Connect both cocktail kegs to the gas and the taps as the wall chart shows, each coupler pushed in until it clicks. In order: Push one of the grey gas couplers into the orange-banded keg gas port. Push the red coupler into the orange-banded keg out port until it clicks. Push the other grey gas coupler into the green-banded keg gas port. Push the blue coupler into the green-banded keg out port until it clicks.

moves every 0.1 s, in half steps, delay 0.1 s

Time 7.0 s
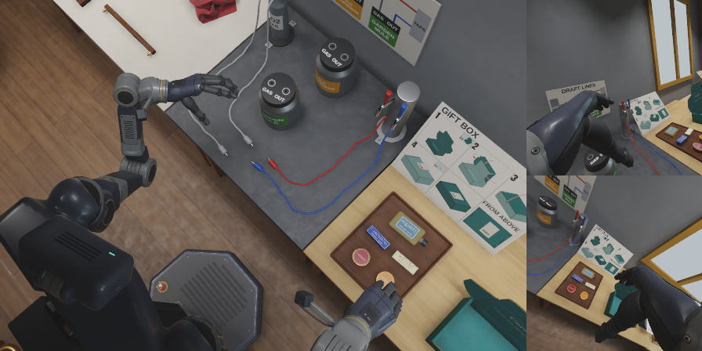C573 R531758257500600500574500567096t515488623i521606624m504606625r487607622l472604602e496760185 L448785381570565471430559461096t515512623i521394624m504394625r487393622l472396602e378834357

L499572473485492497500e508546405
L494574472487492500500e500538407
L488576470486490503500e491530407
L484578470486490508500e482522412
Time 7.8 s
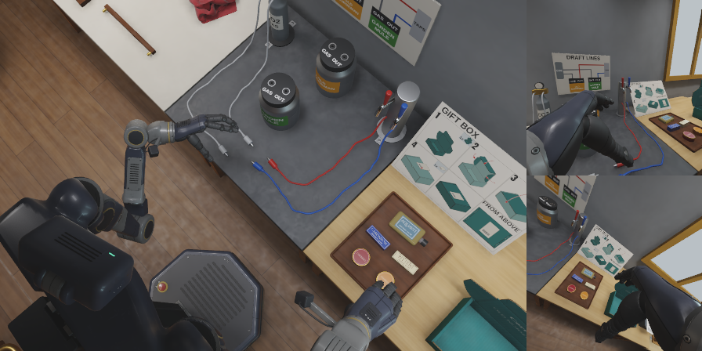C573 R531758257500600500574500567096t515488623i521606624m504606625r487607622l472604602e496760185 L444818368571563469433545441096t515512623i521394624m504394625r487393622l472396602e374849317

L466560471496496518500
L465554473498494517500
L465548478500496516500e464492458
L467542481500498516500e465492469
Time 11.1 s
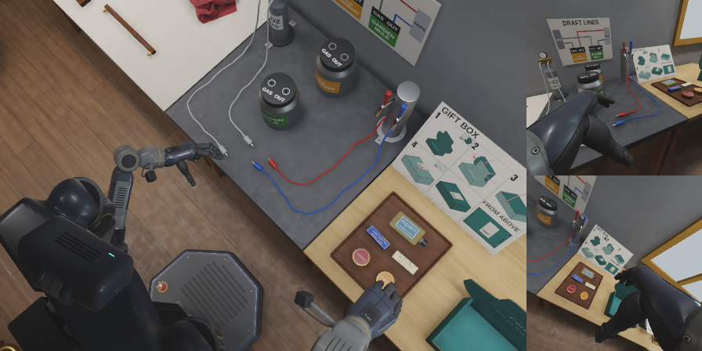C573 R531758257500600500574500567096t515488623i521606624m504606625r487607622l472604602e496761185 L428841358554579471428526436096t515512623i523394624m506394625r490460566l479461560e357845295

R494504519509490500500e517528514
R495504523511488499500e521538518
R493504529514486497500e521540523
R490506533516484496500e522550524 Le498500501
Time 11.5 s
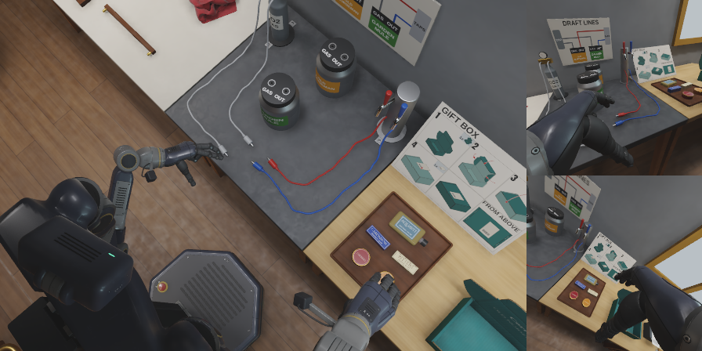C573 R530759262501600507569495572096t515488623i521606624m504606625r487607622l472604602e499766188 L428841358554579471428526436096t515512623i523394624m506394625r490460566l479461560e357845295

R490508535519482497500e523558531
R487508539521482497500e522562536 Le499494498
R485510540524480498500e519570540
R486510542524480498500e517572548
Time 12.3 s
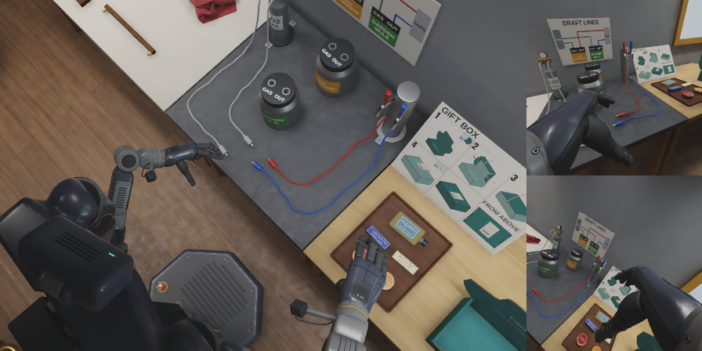C573 R526764280497591540547466581096t515488623i521606624m504606625r487607622l472604602e506796206 L428841358554579471428526436096t515512623i523394624m506394625r490460566l479461560e357845295

R483524539530488504500e478586569
R483528536531492506500e466586568
R482534535529494507500e457584567
R480540531525496509500e447580565
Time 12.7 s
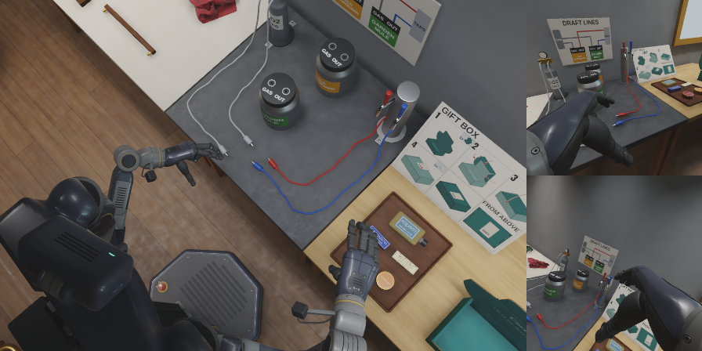C573 R523769290490580560542449575096t515488623i521606624m504606625r487607622l472604602e502815221 L428841358554579471428526436096t515512623i523394624m506394625r490460566l479461560e357845295

R481548528523498513500e438576561
R482554526519500515500e428570555
R480560522517504514500e418564547 L497498499
R478566519512506514500e413558536
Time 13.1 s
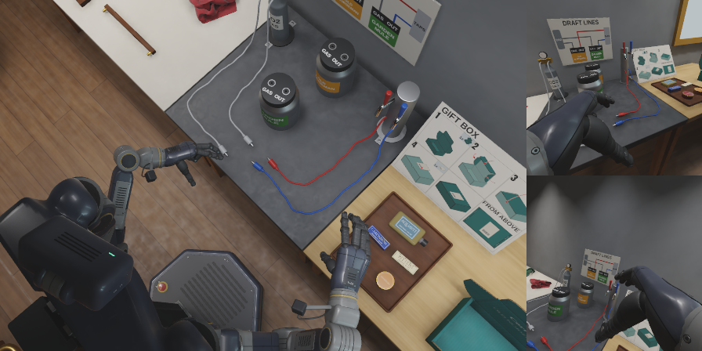C573 R519779297483567573546440566096t515488623i521606624m504606625r487607622l472604602e488832234 L428841358554579471428526436096t515512623i523394624m506394625r490460566l479461560e357845295

R475570513509506516500e411550528
R473574510504508516500e408542518
R471578505499508514500e405534510
R468580499494508515500e407526500
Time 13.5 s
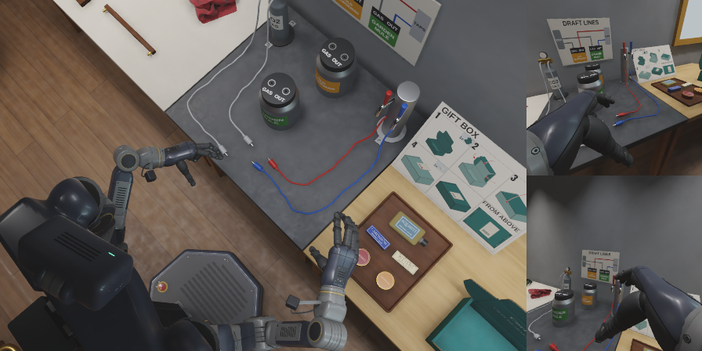C573 R514794300479559578556442559096t515488623i521606624m504606625r487607622l472604602e468843240 L428841358554579471428526436096t515512623i523394624m506394625r490460566l479461560e357845295

R468580495492508514500e411520491
R466578491488508511500e416516484
R465576485487508509500e421510479
R464572481484506509500
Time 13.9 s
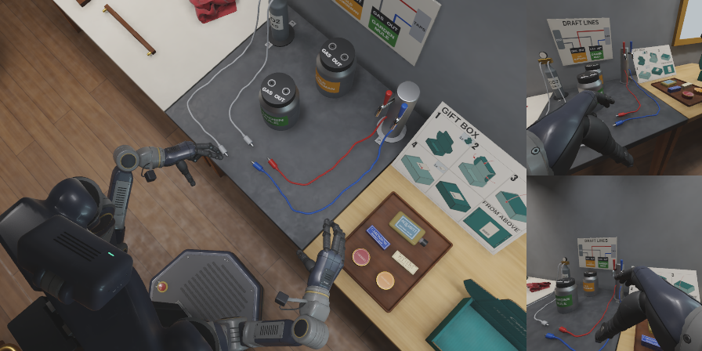C573 R507812300478561576565451558096t515488623i521606624m504606625r487607622l472604602e448848239 L428841358554579471428526436096t515512623i523394624m506394625r490460566l479461560e357845295

R465566478483504507500
R469560476482504505500
R471554475484504504500
R471546475484502504500e454490466
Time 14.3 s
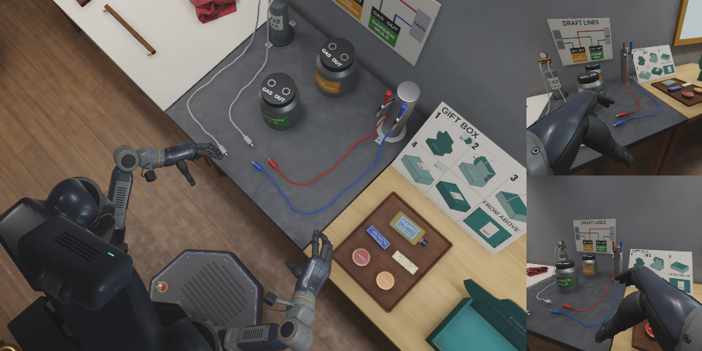C573 R500827295478569569570462560096t515488623i521606624m504606625r487607622l472604602e433848233 L428841358554579471428526436096t515512623i523394624m506394625r490460566l479461560e357845295

R472540474485502501500e463490465
R478532476487502500500e469492472
R484526479489502501500e478492480
R487520484491500500500e484492484
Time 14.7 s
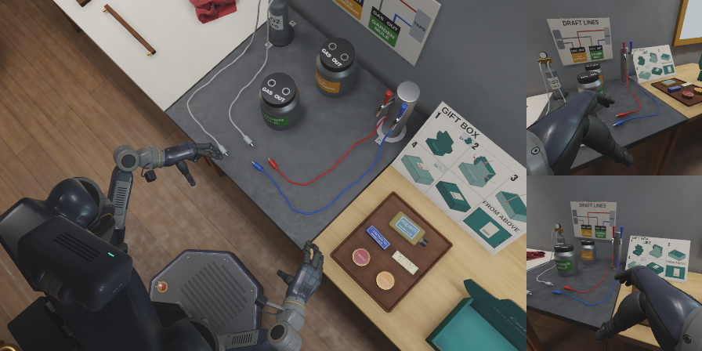C573 R494837289478576561572470563096t515488623i521606624m504606625r487607622l472604602e424846226 L428841358554579471428526436096t515512623i523394624m506394625r490460566l479461560e357845295

R489514488493500499500e489494488
R493508492496500500500e493498492
hold
hold
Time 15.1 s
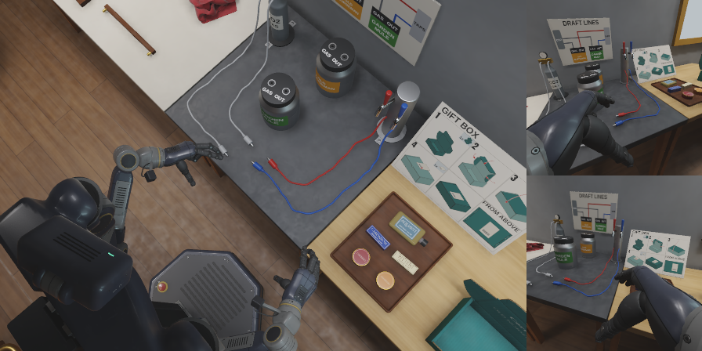C573 R492840286478579557572474564096t515488623i521606624m504606625r487607622l472604602e421845223 L428841358554579471428526436096t515512623i523394624m506394625r490460566l479461560e357845295

hold
hold
hold
R496498497
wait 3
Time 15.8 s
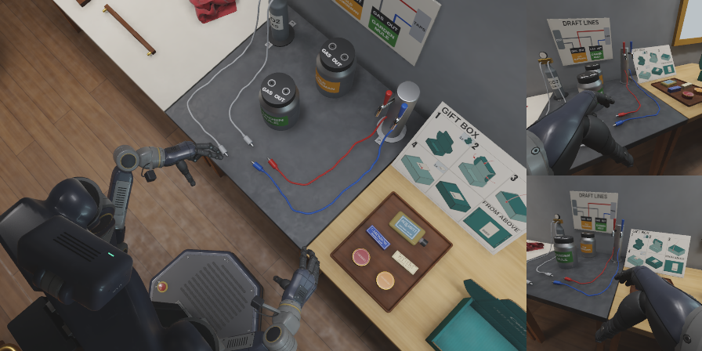C573 R492840286478579557572474564096t515488623i521606624m504606625r487607622l472604602e421845223 L428841358554579471428526436096t515512623i523394624m506394625r490460566l479461560e357845295

hold
Ri501500500r500495501
Rm501500500r500472499l501485506
Ri502500500m502500500r501440477l505454502
Rr502441452l507437478
Rr505466447l506453454
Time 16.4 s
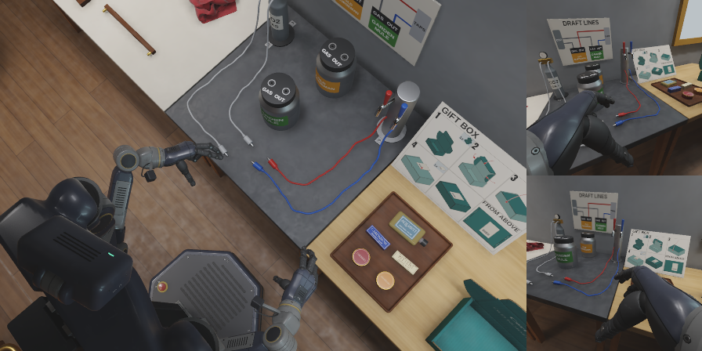C573 R492840286478579557572474564096t515488623i523605624m505606625r485559611l473572609e421845223 L428841358554579471428526436096t515512623i523394624m506394625r490460566l479461560e357845295

Rr503492468l504481457
Rr500500492l500500479
Rr500500498l500501493
Rr499500498 B501501500
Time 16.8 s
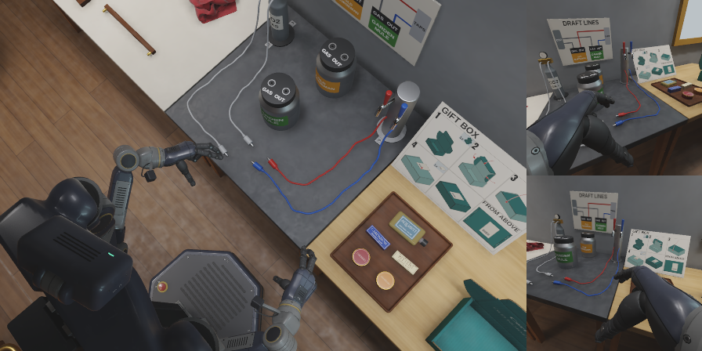C573 R492840286478579557572474564096t515488623i523606624m506606625r491540569l478539562e421845223 L428841358554579471428526436096t515512623i523394624m506394625r490460566l479461560e357845295

Rl501500498 B506507501
B514515502
B523524503
B530532504
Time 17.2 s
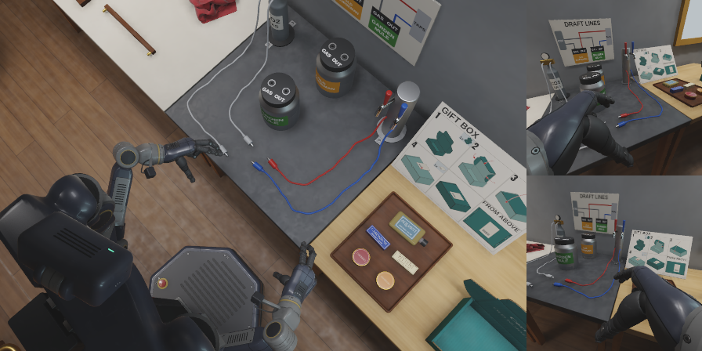C573 R492840291478579558572474564096t515488623i523606624m506606625r490540567l479539560e421845227 L428840363554579472428526436096t515512623i523394624m506394625r490460566l479461560e357845299

B536539505
B540543506
B542545507
B543546507
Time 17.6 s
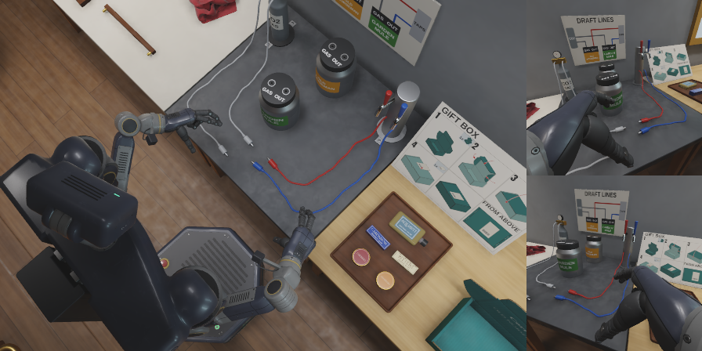C573 R492840318477579557571474565096t515488623i523606624m506606625r490540567l479539560e422845250 L427841389555579472429526434096t515512623i523394624m506394625r490460566l479461560e357845321

B542546506
B540543505
B536539505
B531533505
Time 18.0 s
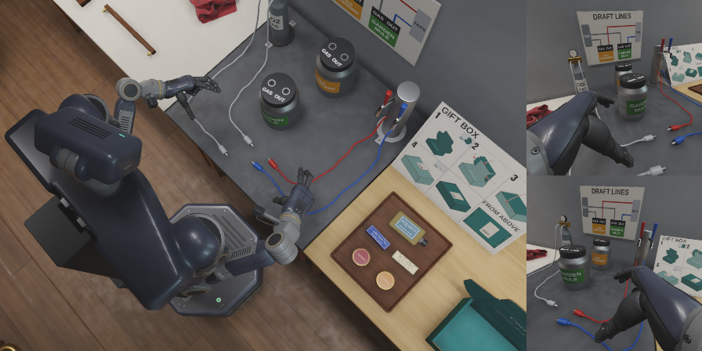C573 R491841347476579556570474567096t515488623i523606624m506606625r490540567l479539560e422845277 L425841416555579473430526433096t515512623i523394624m506394625r490460566l479461560e356845347

B524526504
B517518502
B509509501
hold
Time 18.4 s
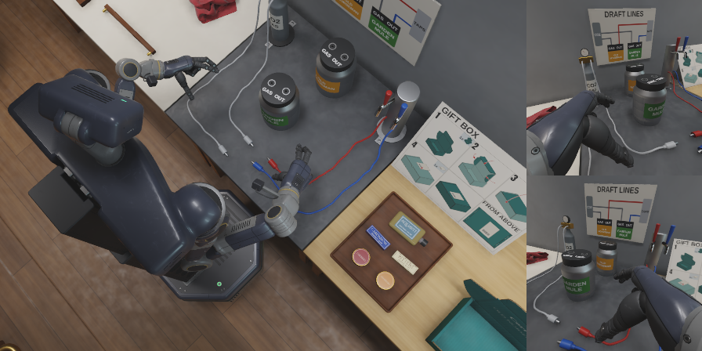C573 R491840362475579556569474567096t515488623i523606624m506606625r490540567l479539560e422845294 L423841431556579473431526432096t515512623i523394624m506394625r490460566l479461560e355845363

hold
hold
hold
hold
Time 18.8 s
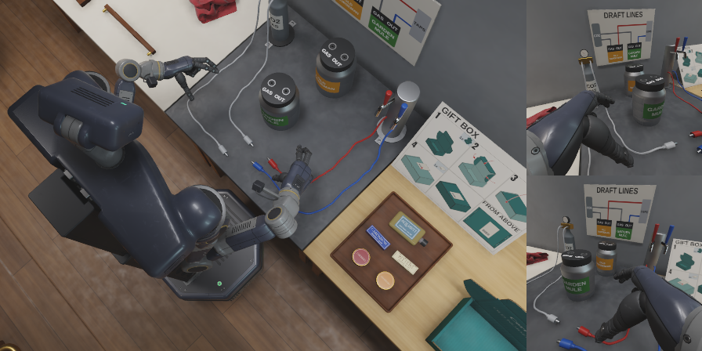C573 R491840361475579556569474567096t515488623i523606624m506606625r490540567l479539560e422845295 L424840430556579474431526432096t515512623i523394624m506394625r490460566l479461560e355845364

hold
hold
hold
Lt500499500i501502501m500501500
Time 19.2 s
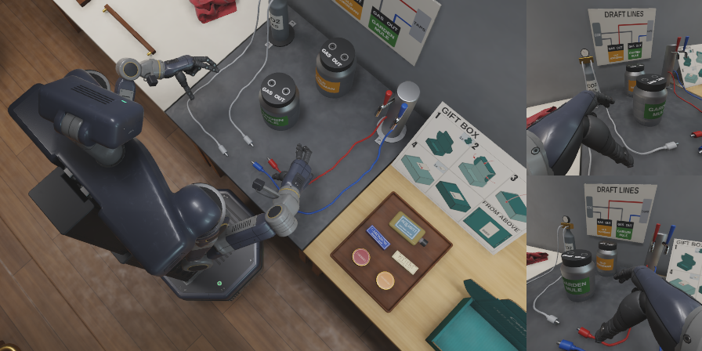C573 R491840362475579556569474567096t515488623i523606624m506606625r490540567l479539560e423845295 L424841431556579473431526432096t515512623i523394624m506394625r490460566l479461560e356845364

L502502495t500491501i501512501m500509500
L505508493501500502500t500488501i500514501m500512500
L512514488502500504500t500486501i500512500m500512500
L515520481501502506500t500489500i500510499m500512500
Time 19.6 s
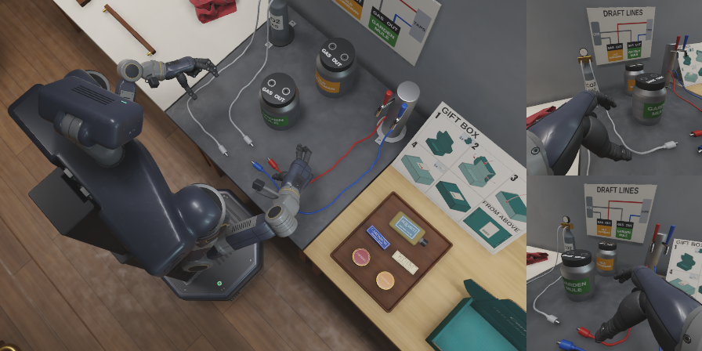C573 R491840362475579556569474567096t515488623i523606624m506606625r490540567l479539560e423845295 L425842430555579474431525433082t515503624i524407626m506404625r490460566l479461560e355845363

L519526475502502508500t500491500i500511500m500512500
L521528474502500508500t500489500i500512500m500512500
L524528475502500508500t500488500i500513500m500512500
L524528475503500507500t500489500i500511500m500512500
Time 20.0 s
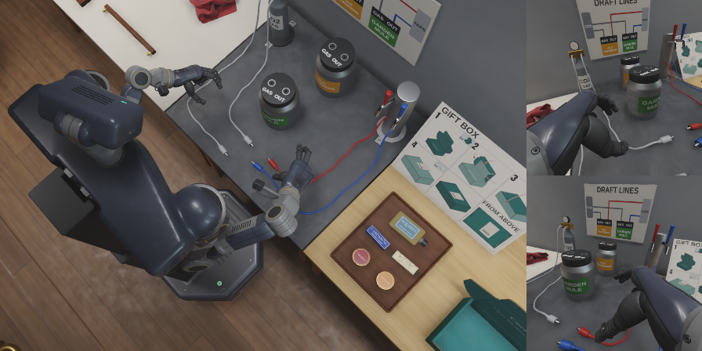C573 R491840362475579556569474567096t515488623i523606624m506606625r490540567l479539560e423845295 L429848425550583474429522433055t515489624i524421625m506418625r490460566l479461560e350843361

L523530474503502507500t500490500i500505500m500507500
L523530474502502508500t500496500i500503500m500505500
L524530475502500508500t500497500m500503500
L524530475502500508500t500501500i500501500m500501500
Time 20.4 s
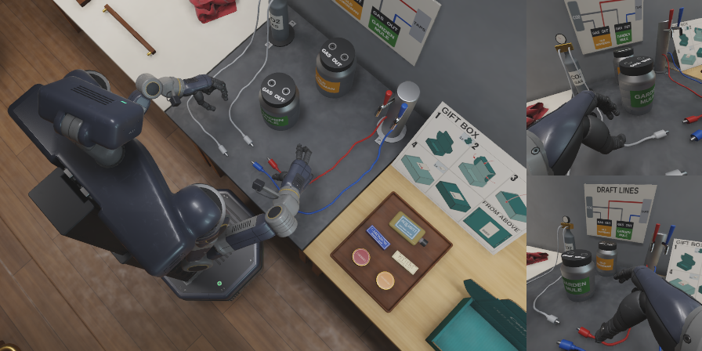C573 R491840362475579556569474567096t515488623i523606624m506606625r490540567l479539560e423845295 L434855419544586475427518434036t515479624i524429625m506428625r490460566l479461560e345841360

L523530474503500510500t501491498i499505499m500505498r500499499l500500499
L523528474503502510500t500497500i500501500m501501500r500499500l500500499
L523528474502502508500t500491498i500504499m500504499r500500499
L524530475503500507500t499502501i500498501m500499501r500500501l500500501
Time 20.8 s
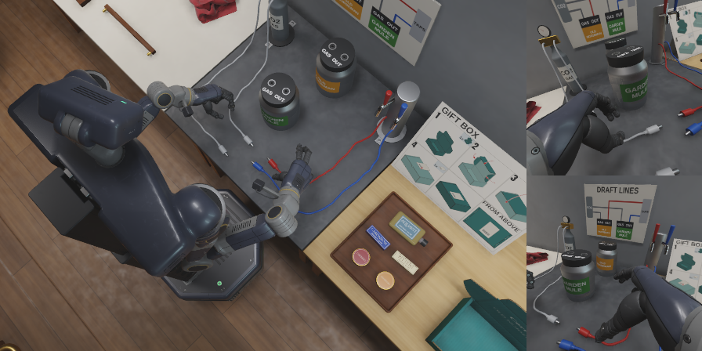C573 R491840362475579556569474567096t515488623i523606624m506606625r490540567l479539560e423845295 L439862414538589476425514435028t516474624i523432625m506431625r490460566l479461559e343841361

L524530475503500507500
L522528476502502508500m500498501
L520526477502502508500
L517524481501500506500
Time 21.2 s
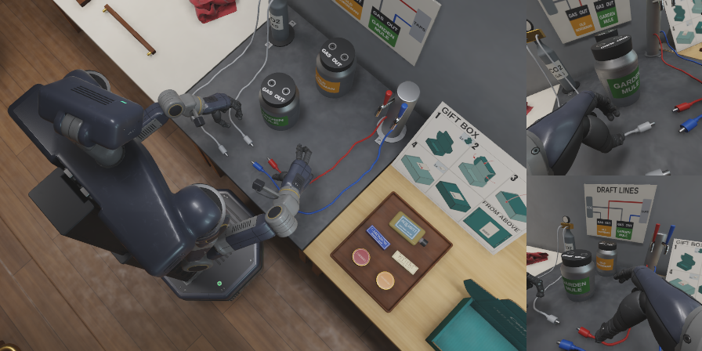C573 R491840362475579556569474567096t515488623i523606624m506606625r490540567l479539560e423845295 L444868409532592477424511436030t515476624i523430626m506431625r490460567l479461560e343842363

L513516485
L506510490501500502500
L502504495
hold
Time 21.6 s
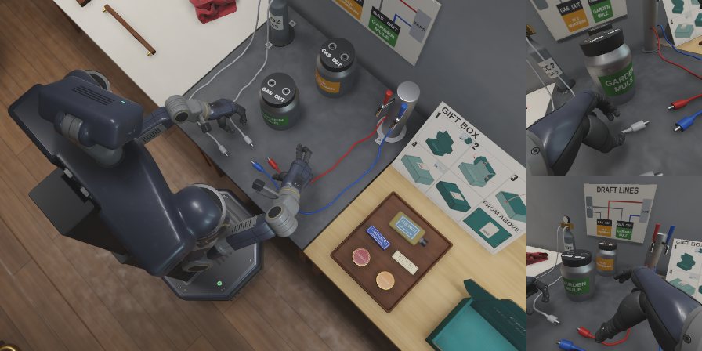C573 R491840362475579556569474567096t515488623i523606624m506606625r490540567l479539560e423845295 L447872406530593478424509436030t515476625i523430626m506430625r490460567l479461560e344842365

hold
L503506496
L507516492
L513528485
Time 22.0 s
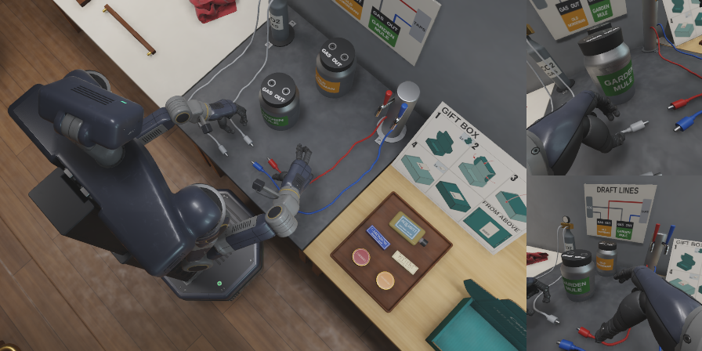C573 R491840362475579556569474567096t515488623i523606624m506606625r490540567l479539560e423845295 L448873406530593478424509436030t515476625i523430626m506430625r490460567l479461560e344842365

L515538481
L518542478
L518540478501500502500t500495500i500506500m500505500
L513530485t500494500
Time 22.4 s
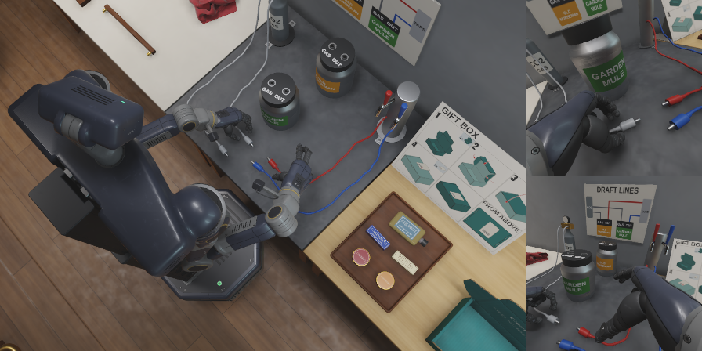C573 R491840362475579556569474567096t515488623i523606624m506606625r490540567l479539560e423845295 L452881401529593478423509436030t515476625i523430626m506430626r490460567l479461560e344843366

L507520492t500494500i500507500m500506500
L504510494t500495500i500507500m500506500
Lt500496500i500507500m500505500
Lt500498500i500503499m500505500
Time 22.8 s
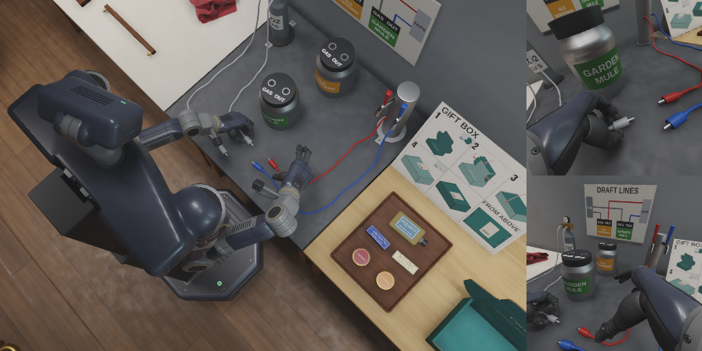C573 R491840362475579556569474567096t515488623i523606624m506606625r490540567l479539560e423845295 L453884400529593478424509436016t515470625i523439626m506438626r490460567l479461560e345843366

Lt500500499i500501499m500506500
Lm500503500
L496508497t501487497i499508498m500504498r500500498l500500499
Lt503476492i498513496m499508495r500500497l501500497
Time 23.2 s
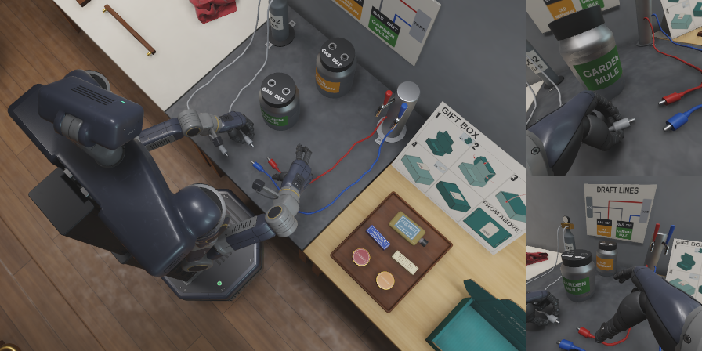C573 R491841362475579556569474567096t515488623i523606624m506606625r490540567l479539560e423845295 L454884400530593479424510436016t515471624i524440626m506441626r490460567l479461560e345843366

Lt504469488i497516494m499512493
Li497517494r500500497l501499497
Lt503473489i497518493m500512495r500500497l501500497
Lr500500497
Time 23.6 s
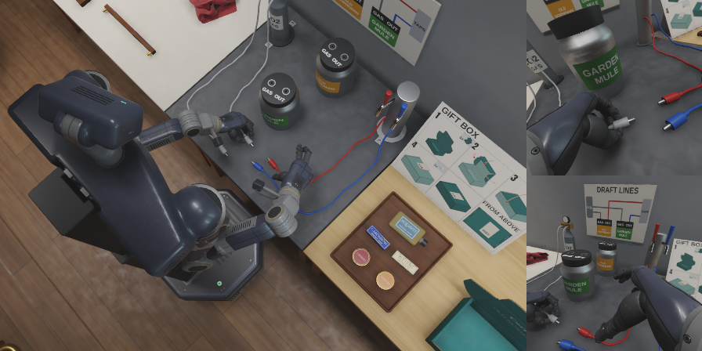C573 R491840362475579556569474567096t515488623i523606624m506606625r490540567l479539560e423845295 L454884400530593478424509436011t515467624i524440626m506441624r490460563l479460557e345843366

Lr500500497l500500498
L496504497
L496496497m499511495r500499497l500500498
L496484497503504501500
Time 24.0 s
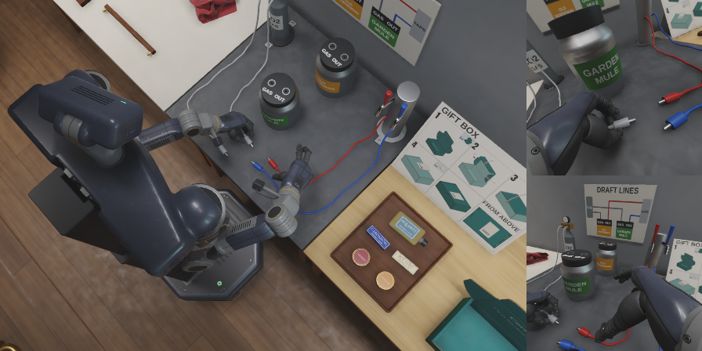C573 R491840362475579556569474567096t515488623i523606624m506606625r490540567l479539560e423845295 L453884400529593478424509436011t515467624i525441626m507441625r490460560l479460554e345843366

L497458499506508499500t503476491i496515494m499510495r500499498l500499498
L496436502510510497500t503481493i497513495m499508496r500499498
L492416506516514497500
L486402511522520496500t504481494r499499499l500499499
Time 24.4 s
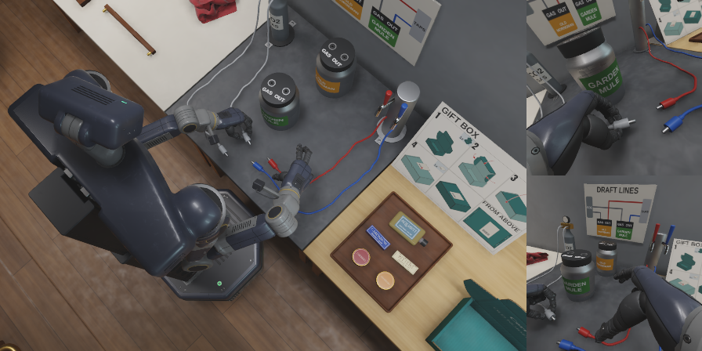C573 R491840362475579556569474567096t515488623i523606624m506606625r490540567l479539560e423845295 L453874400529594482420513442011t514467624i524441626m506441625r490459557l478459552e345843367

L480390514527526496500m500508497r499499499
L477386518531528494500l500499499
L476386520533530495500t504477492i497514494m500509496r500499499
L480386523533530495500t505475490i496516494m499510495
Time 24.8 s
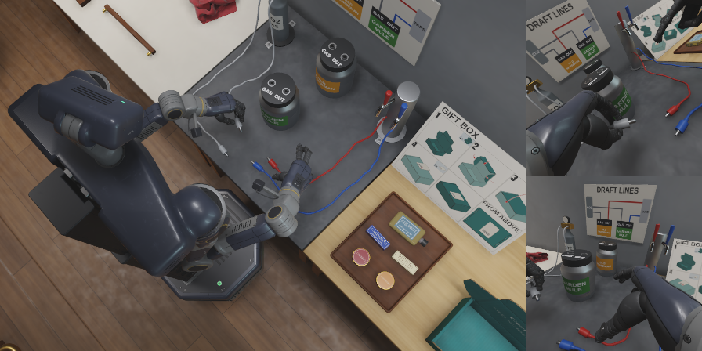C573 R491840362475579556569474567096t515488623i523606624m506606625r490540567l479539560e423845295 L449850404530595497411527462011t514468624i524441626m506441625r490458556l478458551e346844369

L491394533533530495500t505472489i496517493m499511494
L506406544533532495500
L523420558533532495500m500511495
L538430570532530493500
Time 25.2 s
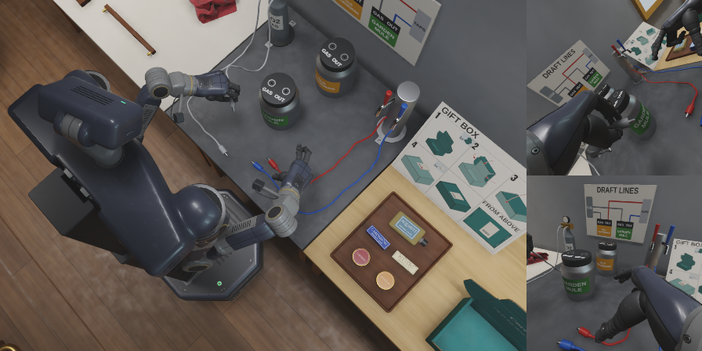C573 R491840362475579556569474567096t515488623i523606624m506606625r490540567l479539560e423845295 L448828413535593513407536492011t514467624i524441626m506441625r490457556l478458551e362848378

L549436579532530493500t505475490i497516493m500510495
L552438581532530493500t505473489i497518493m499511495
L556442575532528493500
L563448567534528492500
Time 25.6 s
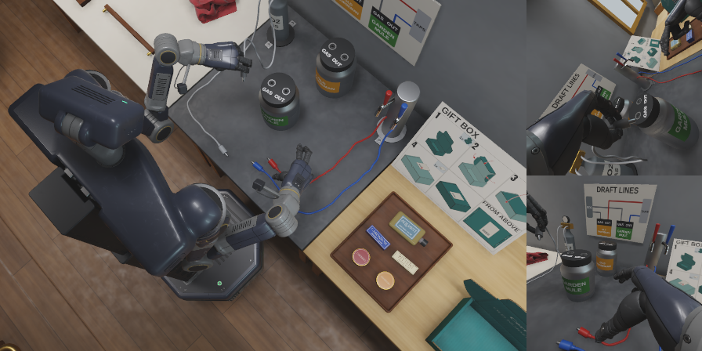C573 R491841362475579556569474567096t515488623i523606624m506606625r490540567l479539560e423845295 L460814431544586526411539522011t514467624i524441626m506441625r490457556l478458551e385845397

L576462552535530494500
L589476537533530495500
L603488519532530493500
L611498509533530491500
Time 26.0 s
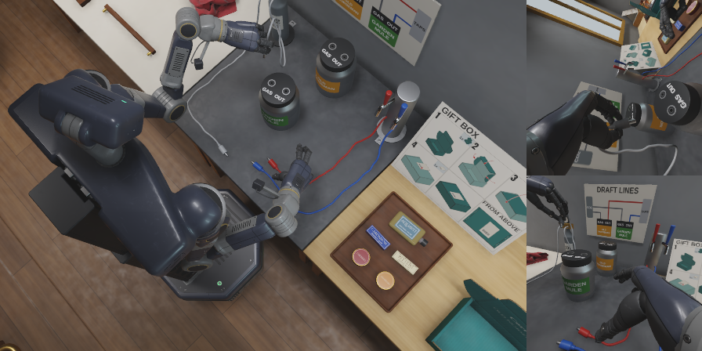C573 R491840362475579556569474567096t515488623i523606624m506606625r490540567l479539560e422845295 L478807442554577535420532551011t514467624i525442626m506441625r490457556l478458551e397837411

L609506510532528493500
L604512512531526494500
L594520521528524493500
L585530528523522493500t506473489i495518492
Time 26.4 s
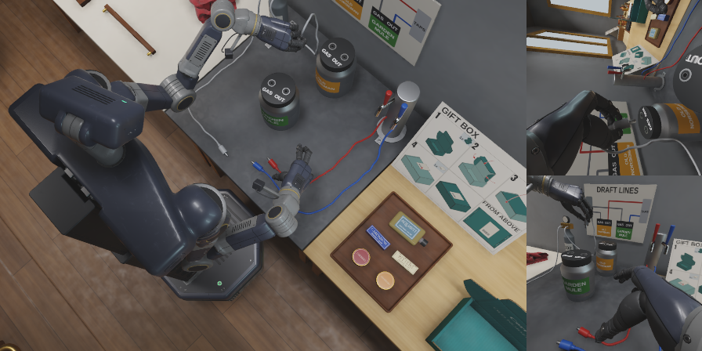C573 R491840362475579556569474567096t515488623i523606624m506606625r490540567l479539560e422845295 L502808445564566539435521573011t514467624i525442626m506441625r490457556l478458551e405829416

L576536534522518494500
L571540537520516495500
L560542533518514496500
L551542527513512496500
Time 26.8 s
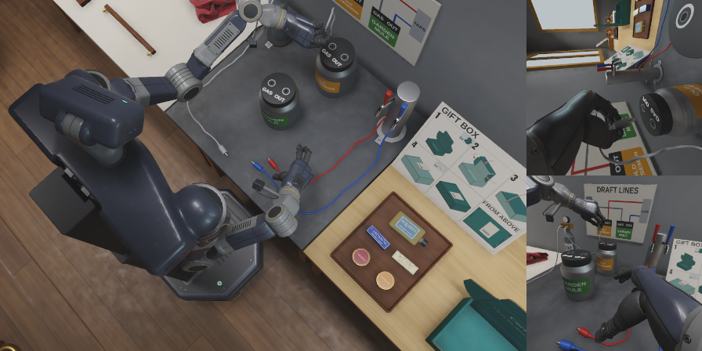C573 R491840362475579556569474567096t515488623i523606624m506606625r490540567l479539560e422845295 L520815454572558539446511583011t516467624i522441626m505443625r490457556l478458551e412821421

L535538518510508497500t503473489m500508496
L520530510
L509522505502502499500t501476491i499518493m500506497
L503514501t501481493i499516494m501504498
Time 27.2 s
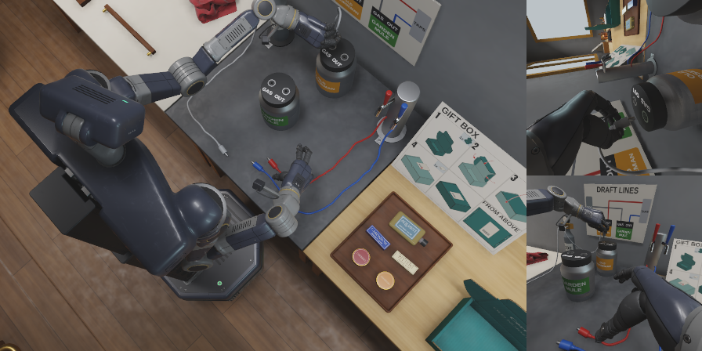C573 R491841362475579556569474567096t515488623i523606624m506606625r490540567l479539560e422845295 L527823458575554539450507587011t516467624i522440626m505443625r490457556l478458551e416816422

Lt501481493
hold
hold
hold
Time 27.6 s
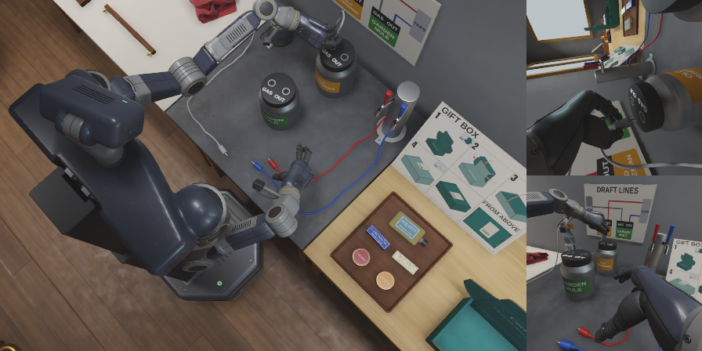C573 R491840362475579556569474567096t515488623i523606624m506606625r490540567l479539560e422845295 L527824458575554538451507587011t515467624i524441626m507441625r490457556l478458551e417815422

hold
hold
L497500499503500496500
L495502498505500493500
L492504497508500489500
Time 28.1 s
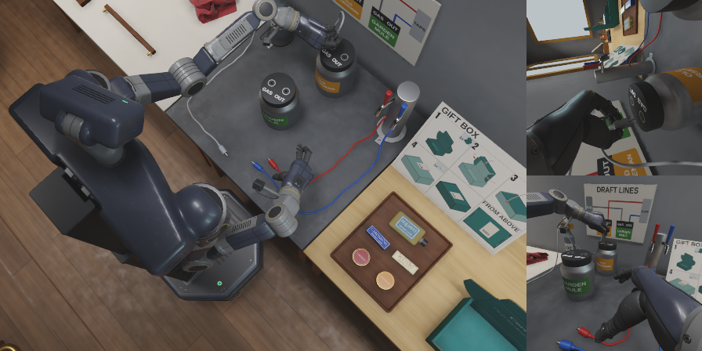C573 R491841362475579556569474567096t515488623i523606624m506606625r490540567l479539560e422845295 L527824458576552539451506587011t515467624i524441626m507441625r490457556l478458551e416816422

L491506495510500484500
L491508495511500481500
L491510495511500481500
L491508495511500481500
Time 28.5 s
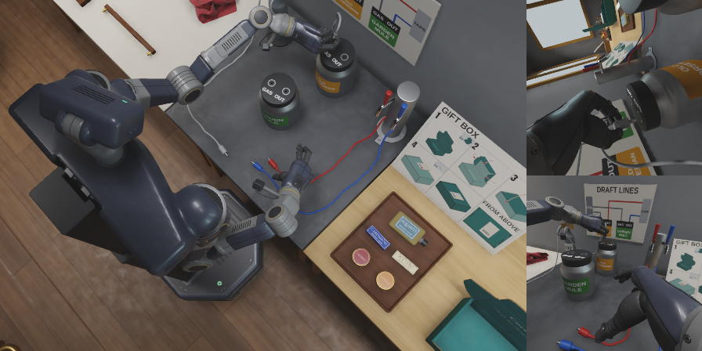C573 R491840362475579556569474567096t515488623i523606624m506606625r490540567l479539560e422845295 L526825457581540543451506587011t515467624i524441626m507441625r490457556l478458551e413822419

L491508495512500483500
L494506496509500487500
L496502497505500491500
L496500497
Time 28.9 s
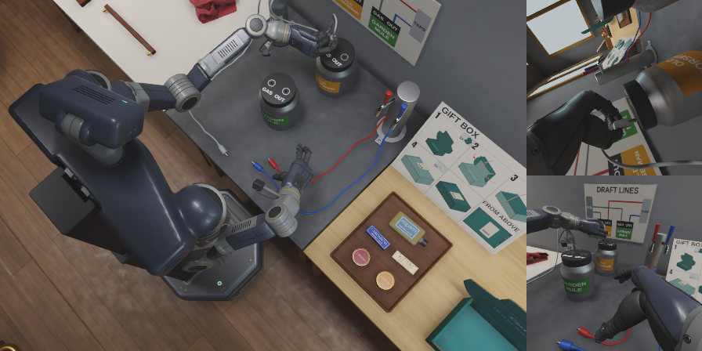C573 R491840362475579556569474567096t515488623i523606624m506606625r490540567l479539560e422845295 L525827457585528545452505588011t515467624i524441626m507441625r490457556l478458551e410827415

L497498499502500499500
hold
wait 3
L498498496
L498496496
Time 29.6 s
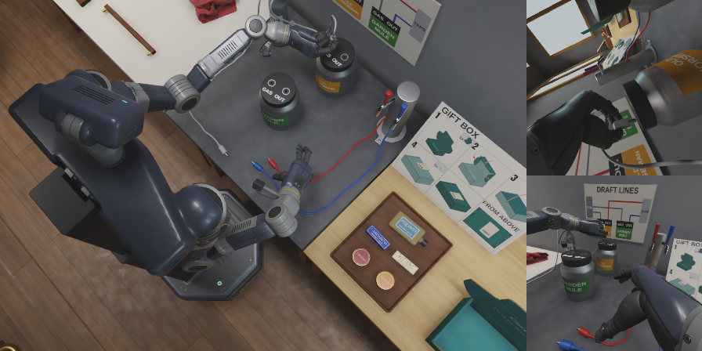C573 R491840362475579556569474567096t515488623i523606624m506606625r490540567l479539560e422845295 L525827457585527545452504588011t515467624i524441626m507441625r490457556l478458551e409828415

hold
hold
hold
hold
L498498501495500498500
